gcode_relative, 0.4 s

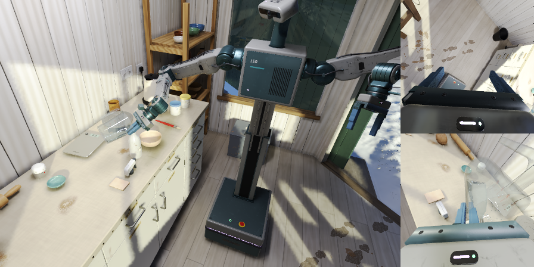R 501 -611 212, 55 -57 -61, -46 -81 35, 6. L 437 381 467, 43 -8 -90, 48 -82 30, 110. Camera 1334 56 919, -78 -26 -57, -35 93 5

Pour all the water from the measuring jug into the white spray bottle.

T1 G91 G1 X-0.5 Y0.6 Z0.3 A-0.6 B-1.1 C0.0 S0.0
